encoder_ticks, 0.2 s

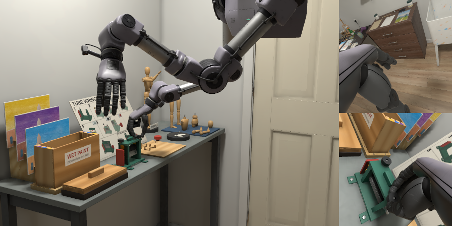R joints -22 26 98 15 -40 17, 359 -425 123, 0 1 -100, 99 -12 0, 17, tips 14 31 124, 22 61 125, 5 63 125, -11 40 63, -27 38 57. L joints 34 -12 91 131 108 -113, 597 197 373, 12 -2 -99, -13 -99 0, 96, tips 15 12 123, 26 -105 124, 5 -106 125, -16 -106 122, -40 -102 103. Torso joints 686. Base. Camera 760 1426 601, -28 -94 -20, -96 28 0
1802,2342,3168,2217,1594,2237,17,14,31,124,22,61,125,5,63,125,-11,40,63,-27,38,57,2434,1916,3080,3534,3277,764,96,15,12,123,26,-105,124,5,-106,125,-16,-106,122,-40,-102,103,686,0,0,2048

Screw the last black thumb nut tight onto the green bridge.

1822,2273,3149,1995,1530,2511,1,20,69,105,20,42,117,5,44,116,-11,40,60,-27,38,55,2435,1915,3079,3533,3277,765,96,15,12,123,26,-105,124,5,-106,125,-16,-106,122,-40,-102,103,686,0,0,2048
